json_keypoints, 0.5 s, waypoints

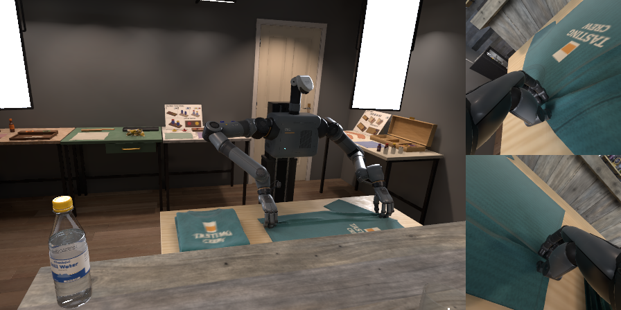R 469 -271 17, 1 0 -100, 100 -1 1, 13, tips 18 36 121, 25 63 123, 6 67 123, -14 64 121. L 477 327 18, 1 0 -100, -100 1 -1, 20, tips 17 -30 123, 25 -65 124, 6 -68 124, -14 -63 121. Base. Camera 1677 -775 729, -93 24 -28, 24 97 3
{"right": {"points": [468.3, -270.5, 137.2, 452.7, -270.6, 17.1, 485.4, -270.8, 17.3], "thumb": [17.5, 36.1, 121.4], "index": [25.0, 63.3, 123.2], "middle": [5.6, 67.5, 123.4], "ring": [-14.1, 64.3, 121.0]}, "left": {"points": [475.9, 326.6, 137.6, 456.3, 326.8, 17.5, 496.8, 326.4, 17.7], "thumb": [16.8, -29.9, 123.2], "index": [25.2, -65.3, 124.4], "middle": [5.6, -68.3, 124.3], "ring": [-14.0, -62.6, 120.9]}, "base": [0.0, 0.0, 0.000]}

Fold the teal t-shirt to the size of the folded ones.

{"right": {"points": [469.6, -270.5, 136.5, 459.4, -270.8, 16.6, 479.4, -270.8, 16.5], "thumb": [19.0, 51.7, 116.6], "index": [23.8, 53.9, 121.0], "middle": [5.6, 60.4, 122.3], "ring": [-14.1, 61.6, 121.0]}, "left": {"points": [476.1, 326.6, 137.7, 466.6, 326.6, 17.7, 486.6, 326.4, 17.8], "thumb": [18.8, -49.9, 117.3], "index": [24.0, -54.1, 121.4], "middle": [5.6, -61.0, 123.0], "ring": [-14.0, -60.4, 120.9]}, "base": [0.0, 0.0, 0.001]}
